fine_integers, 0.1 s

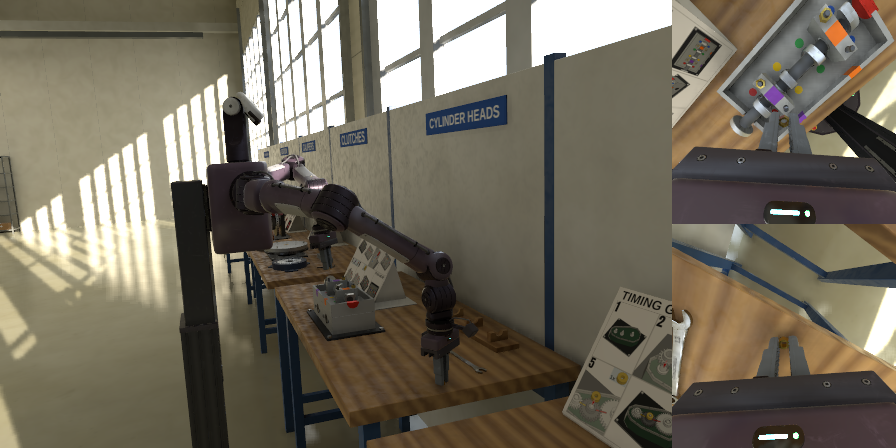R 467 -530 21, 0 -1 -100, -84 -54 0, 12. L 351 104 194, 8 -9 -99, -76 -65 0, 12. Base. Camera -65 -1566 579, 26 96 -13, 96 -27 -6
46688,-53007,2064,27531,-15049,63,1208,35088,10439,19361,28032,-12972,1640,1207,0,0,0

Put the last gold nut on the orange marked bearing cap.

46640,-52955,4232,27794,-14568,42,0,34856,10957,17814,28158,-12733,1627,0,24,25,1
